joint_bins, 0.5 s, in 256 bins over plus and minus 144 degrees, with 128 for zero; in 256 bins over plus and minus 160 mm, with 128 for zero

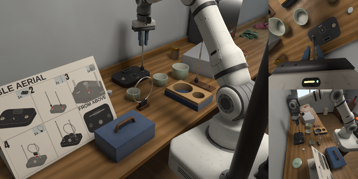R joints 7 38 72 0 70 -171, 693 -75 195, 1 0 -100, 28 96 0, 21. Torso joints 536. Camera -292 651 652, 71 -48 -52, -56 -83 0

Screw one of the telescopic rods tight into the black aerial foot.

128 128 128 128 128 129 0 128
